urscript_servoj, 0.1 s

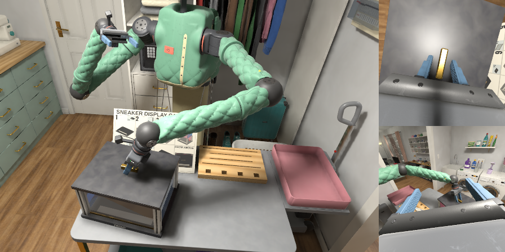R joints 45 31 -16 144 -119 66 9, 575 -63 1402, 55 84 -7, 83 -52 20, 110. L joints 89 40 -98 88 -74 61 -39, 890 128 1037, 6 -43 -90, -99 -14 0, 44. Torso joints 763. Base. Camera 1466 571 1767, -76 -27 -59, -37 93 5
servoj([0.7800, 0.5454, -0.2873, 2.5140, -2.0745, 1.1586, 0.1534]) # right
rq_move(0) # right
servoj([1.5592, 0.6948, -1.7030, 1.5339, -1.2981, 1.0646, -0.6841]) # left
rq_move(154) # left
set_torso([0.763])
set_base([0.000, 0.000, 0.0000])

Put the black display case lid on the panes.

servoj([1.5723, 0.7021, -1.6952, 1.5421, -1.2919, 1.0806, -0.6792]) # left
set_base([0.000, 0.000, 0.0004])
